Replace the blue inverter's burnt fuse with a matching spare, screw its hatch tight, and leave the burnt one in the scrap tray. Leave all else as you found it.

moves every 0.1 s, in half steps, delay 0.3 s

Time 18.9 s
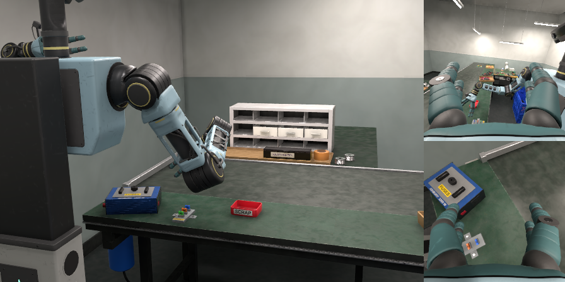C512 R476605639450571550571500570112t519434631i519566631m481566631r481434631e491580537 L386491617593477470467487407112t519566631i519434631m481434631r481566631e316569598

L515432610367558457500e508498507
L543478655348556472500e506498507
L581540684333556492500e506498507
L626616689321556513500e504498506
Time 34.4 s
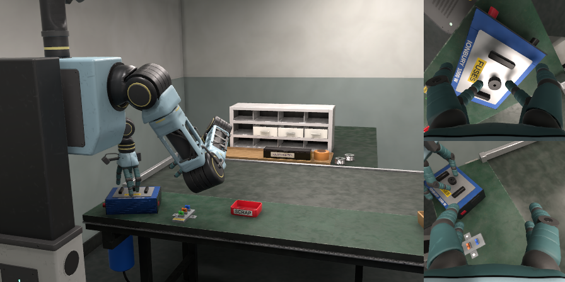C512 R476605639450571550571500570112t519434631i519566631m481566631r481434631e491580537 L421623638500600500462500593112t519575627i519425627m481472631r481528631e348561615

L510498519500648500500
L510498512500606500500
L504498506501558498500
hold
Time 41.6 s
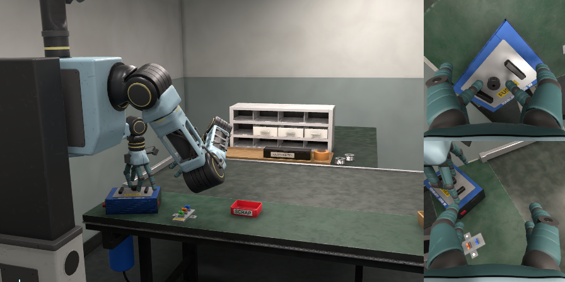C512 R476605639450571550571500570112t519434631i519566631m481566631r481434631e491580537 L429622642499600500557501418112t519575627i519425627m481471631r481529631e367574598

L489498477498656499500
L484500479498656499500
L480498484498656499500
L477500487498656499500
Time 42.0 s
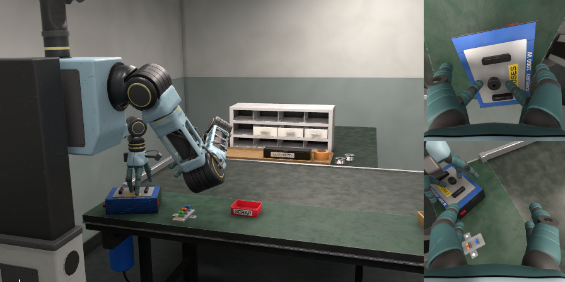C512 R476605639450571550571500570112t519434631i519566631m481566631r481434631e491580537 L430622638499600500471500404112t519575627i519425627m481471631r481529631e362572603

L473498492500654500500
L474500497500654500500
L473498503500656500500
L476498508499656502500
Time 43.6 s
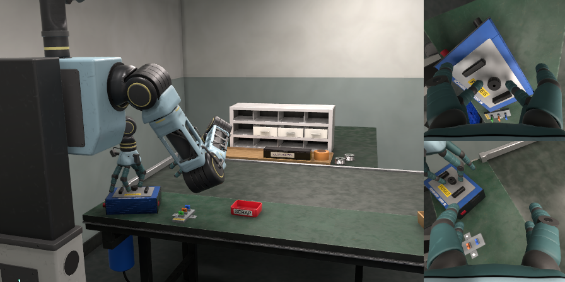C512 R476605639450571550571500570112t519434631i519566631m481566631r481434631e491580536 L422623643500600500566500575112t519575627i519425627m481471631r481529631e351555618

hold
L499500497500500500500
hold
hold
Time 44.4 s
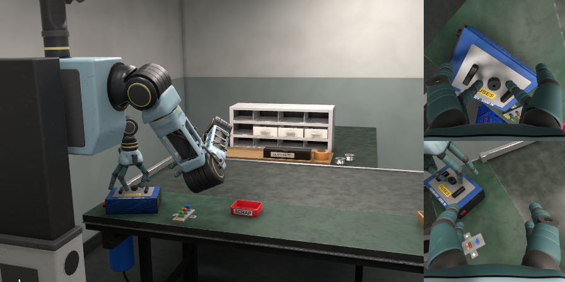C512 R476605639450571550571500570112t519434631i519566631m481566631r481434631e491580536 L423623644500600500583500556112t519575627i519425627m481471631r481529631e351554619

Lm500517493r500483493
hold
Lm500517493
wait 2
L492496493500450500500e494500500
L488494487500400500500
L486494480500360500500
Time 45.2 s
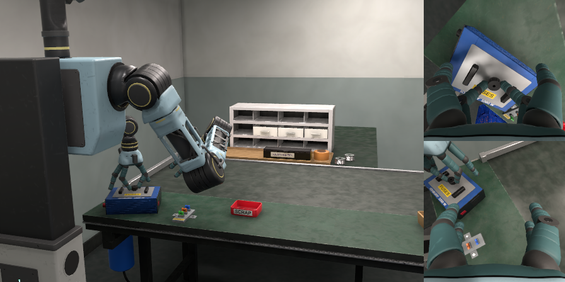C512 R476605639450571550571500570112t519434631i519566631m481566631r481434631e491580536 L423623644500600500583500556112t519575627i519425627m481482630r481518630e351554619

L487494476500348500500
L493494474500344500500
L499494474501344498500
L505494474501344498500
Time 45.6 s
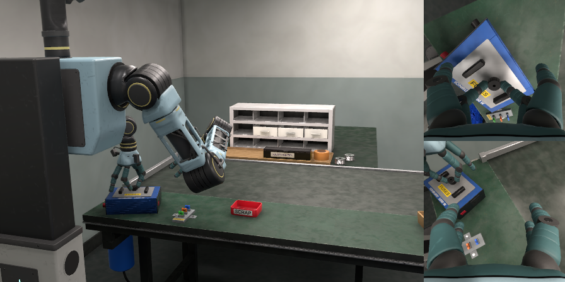C512 R476605639450571550571500570112t519434631i519566631m481566631r481434631e491580536 L421623642500600500552500585112t519575627i519425627m481482630r481518630e350555618

L509494476501344498500
L514496480499344497500
L517496483498344499500
L521494489500344500500
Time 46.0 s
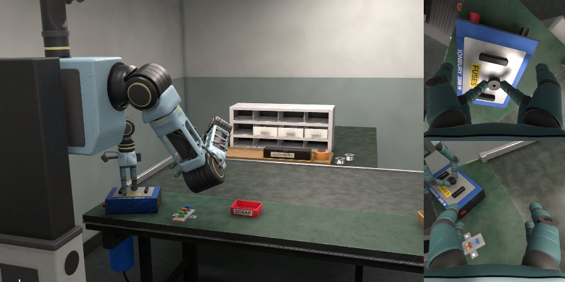C512 R476605639450571550571500570112t519434631i519566631m481566631r481434631e491580536 L421622638500600501467499594112t519575627i519425627m481482630r481518630e348560615

L524494494500344500500
L524494498503344499500e534522476
L523494502503344499500e534518476
L521494508503344499500e536516477
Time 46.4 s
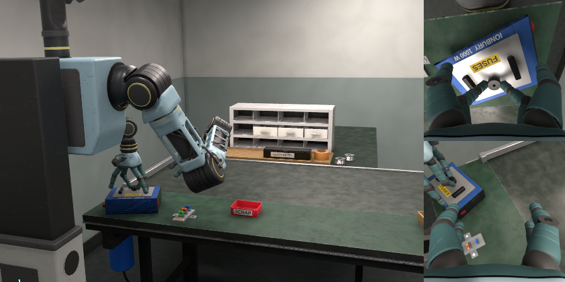C512 R476605639450571550571500570112t519434631i519566631m481566631r481434631e491580536 L424622635500600499406500533112t519575627i519425627m481482630r481518630e351566611

L517494513501344498500
L513494517500344500500
L509494521500344500500
L502494522502344501500
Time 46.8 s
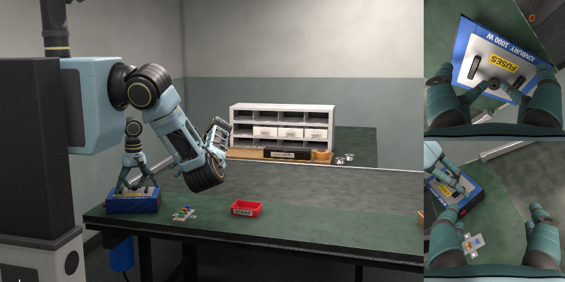C512 R476605639450571550571500570112t519434631i519566631m481566631r481434631e491580536 L428622636500600500415500447112t519575627i519425627m481482630r481518630e357570607

L498494523502344501500
L492494521502344501500
L489494519502344501500
L484494515501344503500e519510477
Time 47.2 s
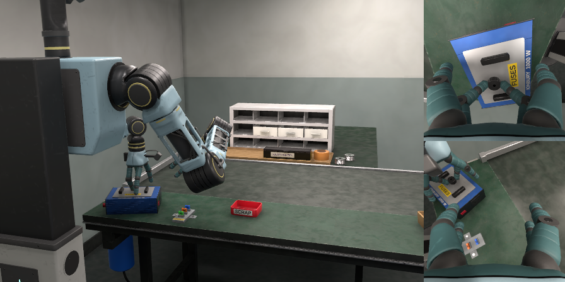C512 R476605639450571550571500570112t519434631i519566631m481566631r481434631e491580536 L430622639500600499489499401112t519575627i519425627m481482630r481518630e363572602

L478494513501344503500
L476494508499344502500
L473494503500346500500
L474494497500346500500
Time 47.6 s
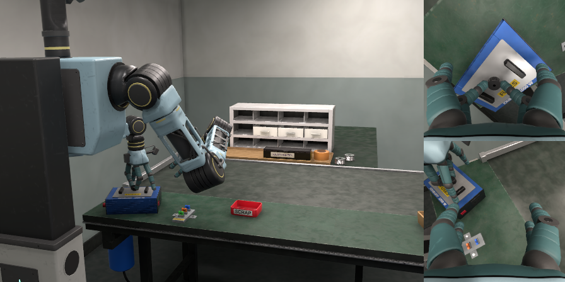C512 R476605639450571550571500570112t519434631i519566631m481566631r481434631e491580536 L429622643501600500571499429112t519575627i519425627m481482630r481518630e367575597

L475494493499354502500
L481494493499394502500e516508474
L489494494499442502500e508502490
hold
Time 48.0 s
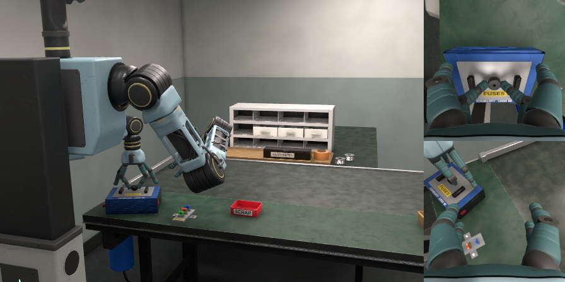C512 R476605639450571550571500570112t519434631i519566631m481566631r481434631e491581536 L425622645501600500599499511112t519575627i519425627m481482630r481518630e370578591

hold
hold
L499494497500500500500
hold
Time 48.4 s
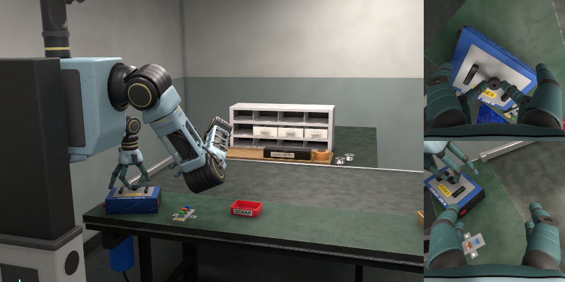C512 R476605639450571550571500570112t519434631i519566631m481566631r481434631e491581536 L423622644500600500584500555112t519575627i519425627m481482630r481518630e372579588

hold
L496498499
L496500499
hold
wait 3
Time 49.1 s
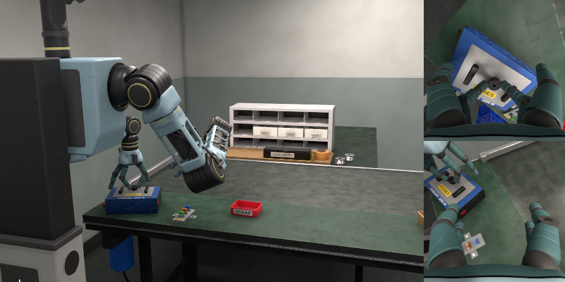C512 R476605639450571550571500570112t519434631i519566631m481566631r481434631e491581536 L423622644500600500584500555112t519575627i519425627m481482630r481518630e372579588

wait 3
Lm500488500r500512500
Lm500489500r500511500
Lm500490499r500510499
Lm500491500r500509500
Lm500497501r500503501
Lm500500502r500500502
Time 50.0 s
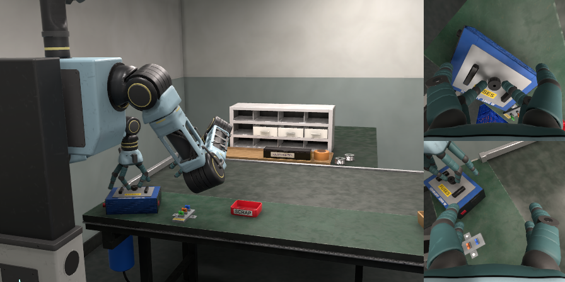C512 R476605639450571550571500570112t519434631i519566631m481566631r481434631e491581537 L423622644500600500584500555112t519575627i519425627m481476630r481524630e372579588

hold
hold
Lm500501500r500499500
hold
hold
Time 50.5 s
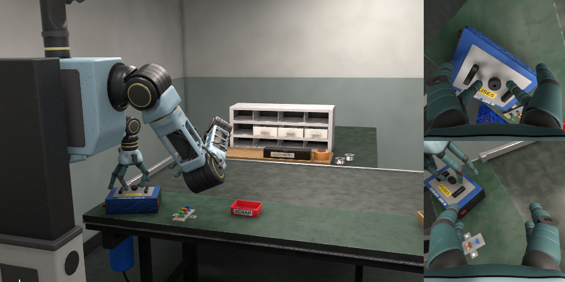C512 R476605639450571550571500570112t519434631i519566631m481566631r481434631e491581537 L423622644500600500584500555112t519575627i519425627m481471631r481529631e372579588

L506498500500550500500
L514498503500600500500
L520498503500640500500
L523498500501652498500
L521498495501654498500e480480542
L519498490501656498500e480480542
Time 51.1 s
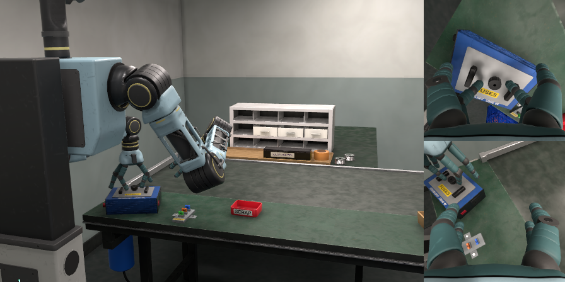C512 R476605639450571550571500570112t519434631i519566631m481566631r481434631e491581537 L424622644500600500594500535112t519575627i519425627m481472631r481529631e371578590

L516498485500656500500e480480537
L514498480498656499500e482484532
L508498477498654499500e479486528
L505498476498654499500e477486528
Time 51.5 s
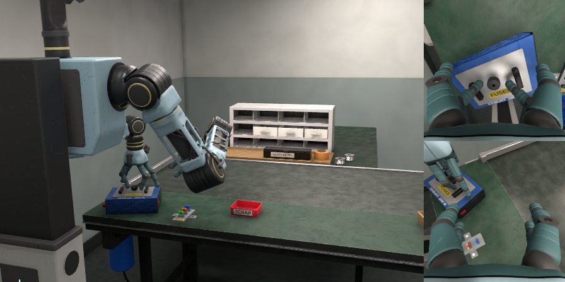C512 R476605639450571550571500570112t519434631i519566631m481566631r481434631e491580537 L428622644500600501587501450112t519575627i519425627m481472631r481529631e368575596

L499498474498656499500e473486526
L494498475498656499500e471484528
L487500476498656499500
L482500479500656500500
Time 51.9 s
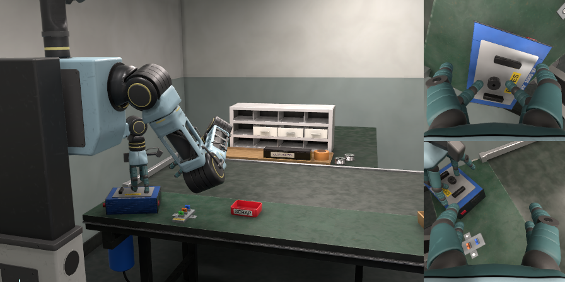C512 R476605639450571550571500570112t519434631i519566631m481566631r481434631e491581537 L430622641500600500516501401112t519575627i519425627m481472631r481529631e364573601

L479500482500656500500
L477498487500656500500
L475498493497654501500
L473498499497654501500
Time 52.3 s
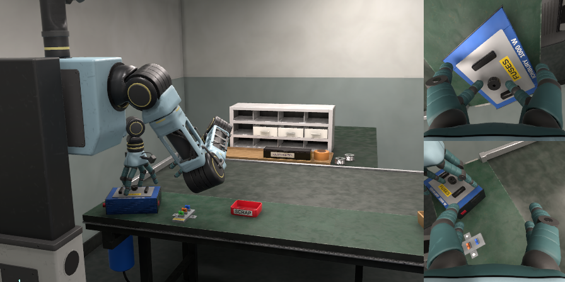C512 R476605639450571550571500570112t519434631i519566631m481566631r481434631e491581537 L429622637500600500433500426112t519575627i519425627m481472631r481529631e359571605

L473498503497656501500
L476498508500656500500
L478498513500656500500
L483500517500656500500
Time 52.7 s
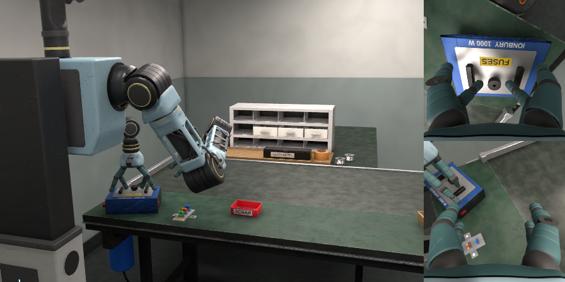C512 R476605639450571550571500570112t519434631i519566631m481566631r481434631e491581537 L425622635500600500400500506112t519575627i519425627m481472631r481529631e353567610

L487500519500656500500
L492498523500656500500
L498498523500656500500
L502498522500656500500
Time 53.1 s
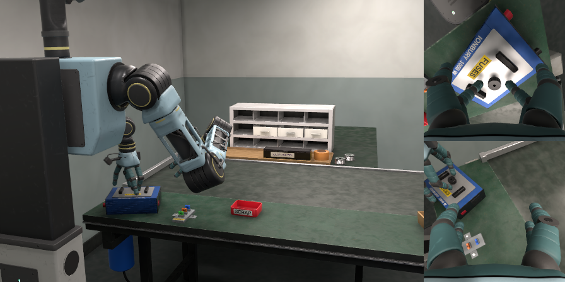C512 R476605639450571550571500570112t519434631i519566631m481566631r481434631e491581537 L422622637500600500443500582112t519575627i519425627m481472631r481529631e348562614

L508498520500656500500
L511498517500648500500
L510498512500606500500
hold
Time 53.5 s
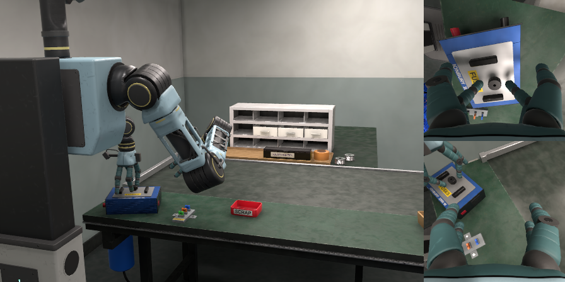C512 R476605639450571550571500570112t519434631i519566631m481566631r481434631e491581537 L421622641500600500528500596112t519575627i519425627m481472631r481529631e349557618

L500498500501520498500
L498498499
hold
hold
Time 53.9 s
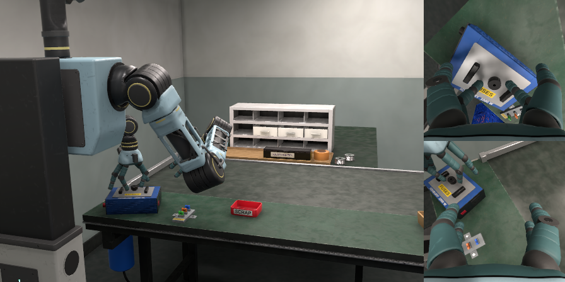C512 R476605639450571550571500570112t519434631i519566631m481566631r481434631e491581536 L423622644500600499582501558112t519575627i519425627m481472631r481529631e351554619

Lm500510501r500490501
Lm500518495r500482495
Lm500518495r500482495
Lm500518494r500482494
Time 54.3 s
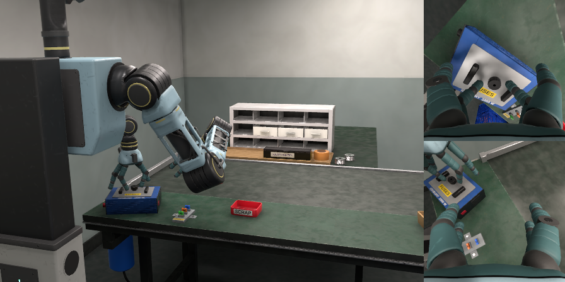C512 R476605639450571550571500570112t519434631i519566631m481566631r481434631e491581536 L423622644500600500583500556112t519575627i519425627m481472631r481528631e351554619

Lm500517493r500483493
Lm500517493
Lr500483493
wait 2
L493496491500450500500
L488496485500400500500e489508496
L486496480500360500500
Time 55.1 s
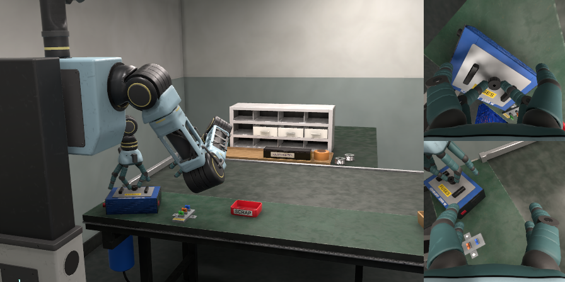C512 R476605639450571550571500570112t519434631i519566631m481566631r481434631e491581536 L423622644500600500583500556112t519575627i519425627m481482630r481518630e351554619

L487496476500348500500
L493496474500346500500
L499496474500344500500
L503496474500344500500
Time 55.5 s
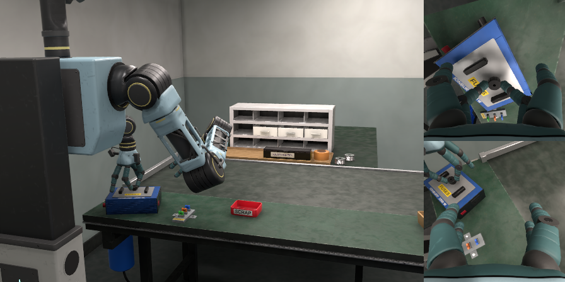C512 R476605639450571550571500570112t519434631i519566631m481566631r481434631e491580536 L421622642500600500542500591112t519575627i519425627m481482630r481518630e349555619

L509496476500344500500
L514496480498344499500
L517496483498344499500
L520496486501344498500
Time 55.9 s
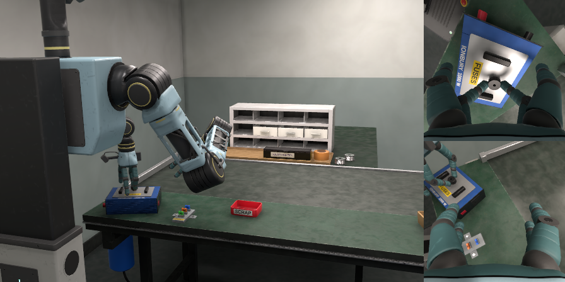C512 R476605639450571550571500570112t519434631i519566631m481566631r481434631e491580536 L421622638500600501456499590112t519575627i519425627m481482630r481518630e348560616

L522496491500344500500
L522496498500344500500
L522496504500344500500
L520496509502344501500
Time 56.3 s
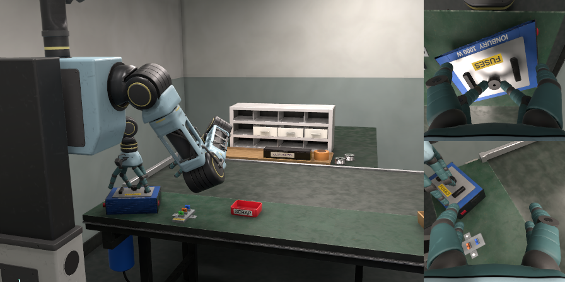C512 R476605639450571550571500570112t519434631i519566631m481566631r481434631e491580536 L424622635500600500402500522112t519575627i519425627m481482630r481518630e351565611

L517496513502344501500e535514479
L513494516503344499500
L509494521503344499500
L503494520503344499500
